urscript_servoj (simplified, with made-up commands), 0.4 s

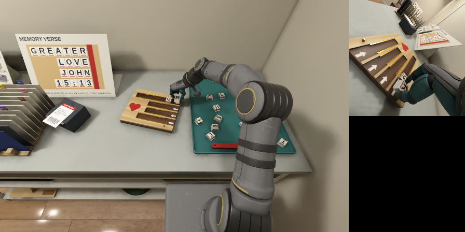R joints 14 40 27 82 23 45 -86, 560 145 63, 9 -2 -100, 25 97 0, 12, tips 13 21 105, 13 54 106, 6 38 52. Torso joints 448. Base. Head 0 53. Camera 14 159 632, 61 0 -79, 0 -100 0
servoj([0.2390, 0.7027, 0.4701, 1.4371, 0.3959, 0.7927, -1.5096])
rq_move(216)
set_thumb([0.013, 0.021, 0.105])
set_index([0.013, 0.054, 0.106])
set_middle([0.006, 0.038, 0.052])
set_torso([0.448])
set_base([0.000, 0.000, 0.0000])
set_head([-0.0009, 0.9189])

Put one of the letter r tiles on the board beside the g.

servoj([0.2395, 0.7523, 0.4705, 1.4276, 0.3982, 0.7589, -1.5314])
rq_move(255)
set_thumb([0.015, 0.034, 0.101])
set_index([0.015, 0.041, 0.101])
